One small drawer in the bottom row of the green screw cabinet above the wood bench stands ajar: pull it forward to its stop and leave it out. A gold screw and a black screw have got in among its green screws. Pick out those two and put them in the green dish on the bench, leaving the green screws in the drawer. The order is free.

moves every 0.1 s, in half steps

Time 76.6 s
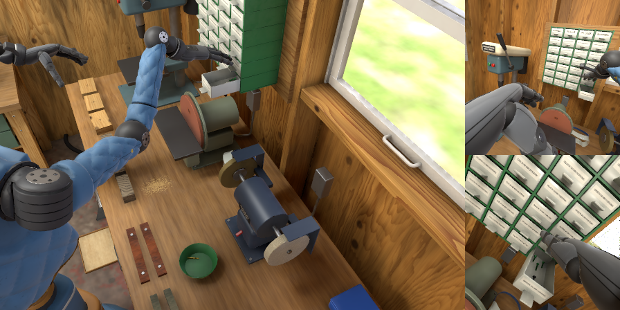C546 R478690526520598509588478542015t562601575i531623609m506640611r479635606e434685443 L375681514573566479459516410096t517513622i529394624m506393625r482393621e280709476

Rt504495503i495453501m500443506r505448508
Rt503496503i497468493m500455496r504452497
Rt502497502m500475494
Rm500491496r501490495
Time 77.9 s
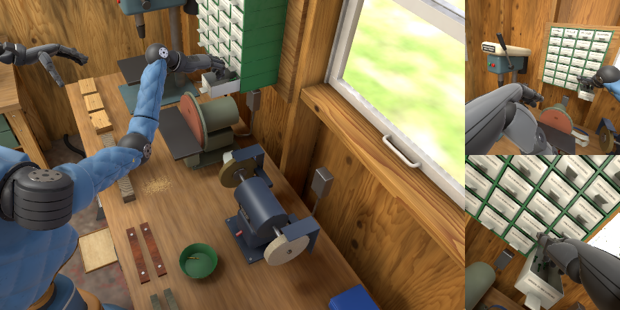C546 R482698528532594515585465540000t566595579i527581605m506585611r484579605e434694439 L375682514573566479459516410096t517513622i529394624m506393625r482393621e280709476

R511546502499500503500
R506538500496500508500
R501528497497500510500
R499518496498500507500
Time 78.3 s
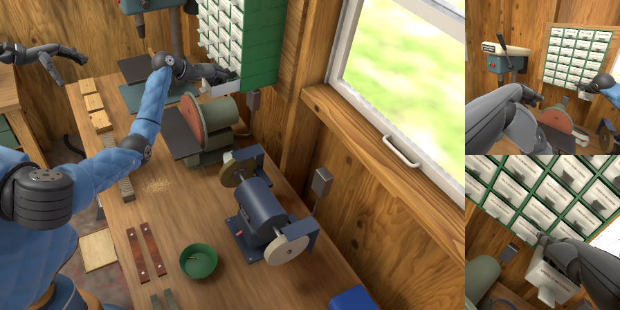C546 R484708529527595513586470541000t566595579i527581605m506585611r484579605e434694438 L376682514573566479459516410096t517513622i529394624m506393625r482393621e280709476

R496512495
hold
hold
R499498496
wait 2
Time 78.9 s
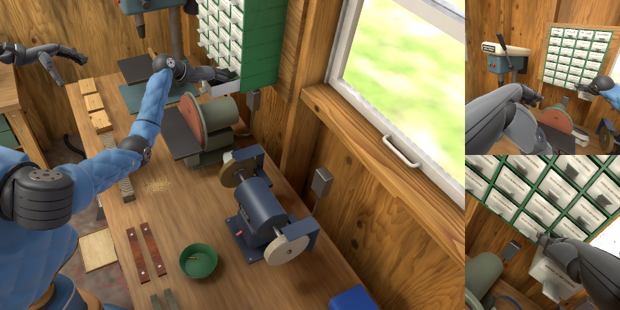C546 R484710529526596513587471541000t566595579i527581605m506585611r484579605e434695438 L375681514573566479459516410096t517513622i529394624m506393625r482393621e280709476

hold
R496498495
R493496494
R492496495
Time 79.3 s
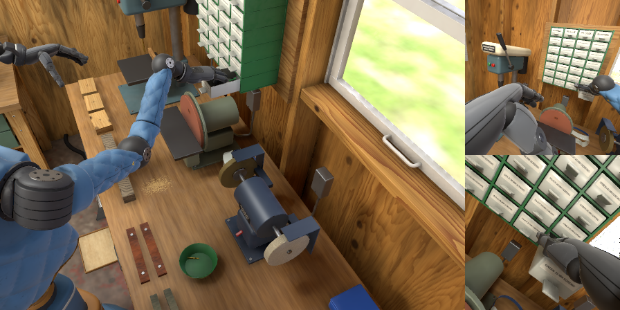C546 R483710528526596513587471541000t566595579i527581605m506585611r484579605e434695438 L376682514573566479459516410096t517513622i529394624m506393625r482393621e280709476

R492498495
R491498493
R491496493
R492492495498500501500
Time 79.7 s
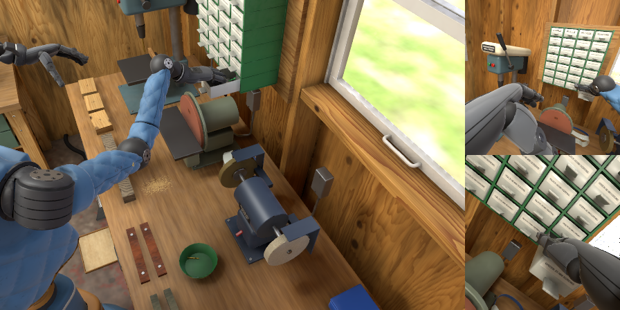C546 R482710528526596513587471541000t566595579i527581605m506587611r484579605e433697438 L376682514573566479459516410096t517513622i529394624m506393625r482393621e280709476

R492488495
R492484495501500502500m500495499
R493486494
R492486495m500494499
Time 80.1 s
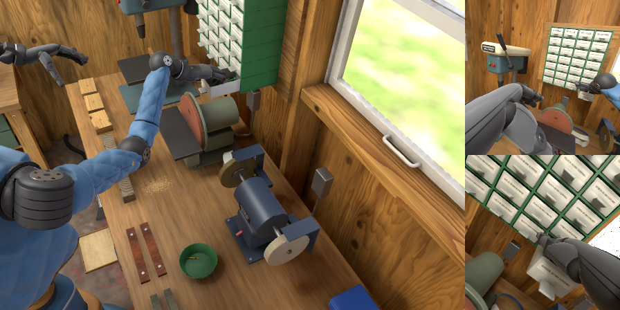C546 R481707527525596512587472541000t566595579i527581605m506588611r484579605e433696438 L376681514573566479459516410096t517513622i529394624m506393625r482393621e280709476

R492486495m500493499
R490486495
R489488493498500501500m500492499
R488488491
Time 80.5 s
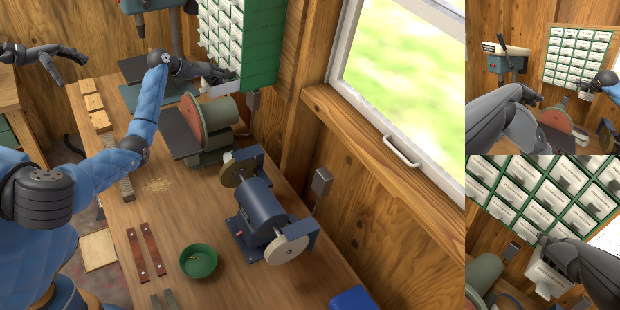C546 R480704527525596512587472541000t566595579i527581605m506587611r484579605e433695439 L376682514573566479459516410096t517513622i529394624m506393625r482393621e280709476

R486486490m500492499
R481488490
R481492490i500494496m500491495r500494496
R492500495m500493496e504498501
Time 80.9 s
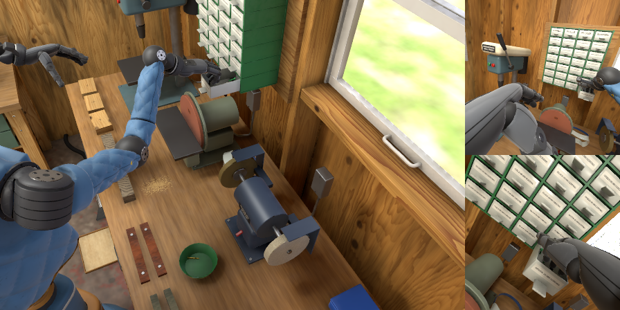C546 R477701526525596512587472541000t566595579i527578603m506580607r484576603e432696439 L375681514573566479459516410096t517513622i529394624m506393625r482393621e280709476

R502506499t499500500i500494496m500494497r500495496
R509504501t497501500i500496498m500495498r500496498
R506500500t496502499i500496498r500496498
R506498498t495502499i500496498m500496498r500496498
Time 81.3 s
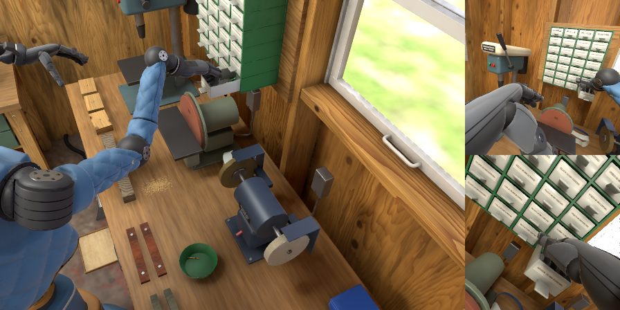C546 R479703527525596511587473541000t563597579i527572599m506575605r485570600e433695439 L376682514573566479459516410096t517513622i529394624m506393625r482393621e281709476

R506500498t495502499i500496498m500496498r500496498
R506500500t496502499i500497498m500496498r500497498
R506502500t497501499i500497498m500496498r500497498
R504502499i500497498m500496498r500497498
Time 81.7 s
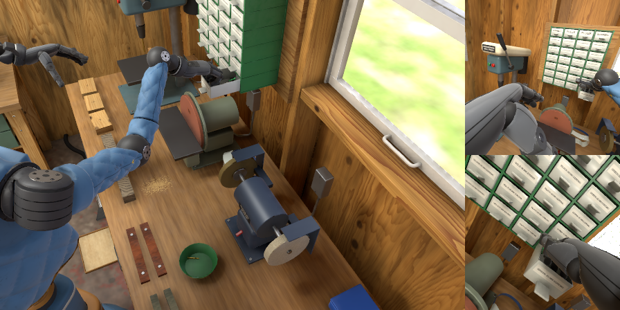C546 R480704527525596512587473541000t558599578i526568597m506570602r485566597e434694439 L376681514573566479459516410096t517513622i529394624m506393625r482393621e281709476

R501504497t508496502m500498498
R499502496t509496502i500497499m500498499r500497499
R499502496
Ri500499500
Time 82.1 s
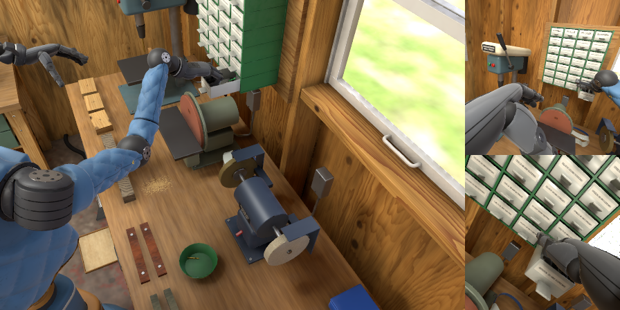C546 R480705527525596512587473541000t566595579i526565596m506568601r485563596e434695439 L376681514573566479459516410096t517513622i529394624m506393625r482393621e281709476

Rm500499500
hold
Rm500499499
Ri500502502m500502502r500502502
R501494497
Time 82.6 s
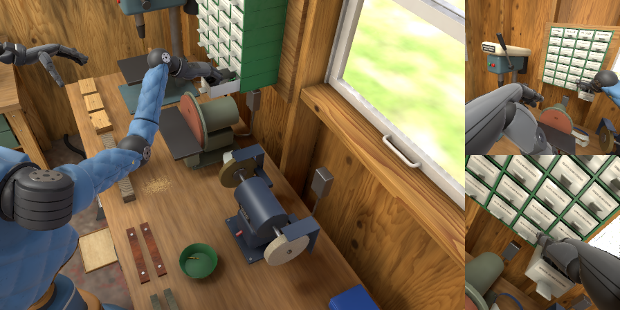C546 R480705527525596512587473541000t567595579i526565596m506568601r485563596e434695439 L376682514573566479459516410096t517513622i529394624m506393625r482393621e281709476

R504492499502500499500i500505503m500506505r500505504
R506490500m500504503
R506490500i501507504m500507504r499507504
R501486497i501511506m500512505r499512506
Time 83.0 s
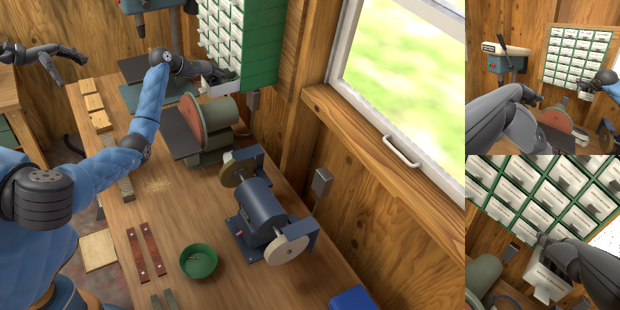C546 R482704528525596512587472541000t567595579i526571600m506574606r485568601e434694439 L375681514573566479459516410096t517513622i529394624m506393625r482393621e281709476

R496480495i501509504m500511505
R491462493498500501500i501506503
R490446489497500503500
R491438486496500508500
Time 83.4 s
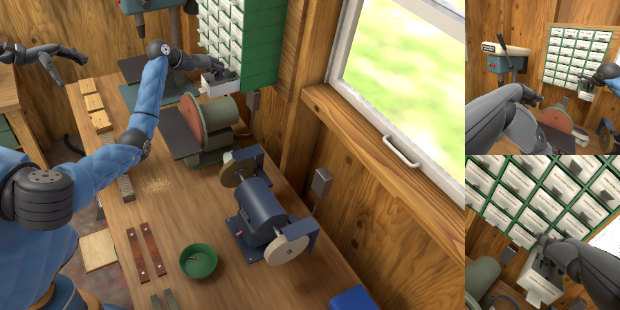C546 R480696527524596511587473541000t567595579i527580605m506584611r484579606e434691441 L376682514573566479459516410096t517513622i529394624m506393625r482393621e281709476

R496442484495500510500
R501456485496500508500
R502472489498500505500
R502486493
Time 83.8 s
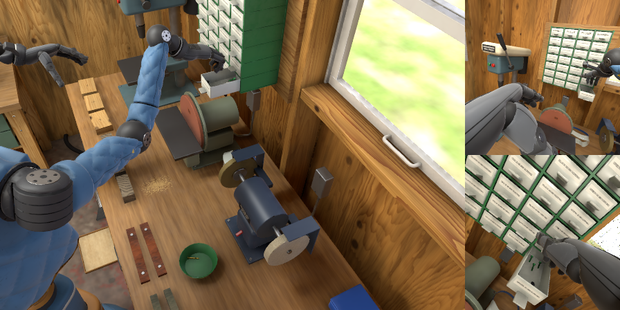C546 R480688525519598509588479542000t567595579i527580605m506584611r484579606e435684443 L375681514573566479459516410096t517513622i529394624m506393625r482393621e280709476

hold
R499498496
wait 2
Rt507491506i500503506m500501501r500499500
Rt512463524i501511515m500506506r501489497
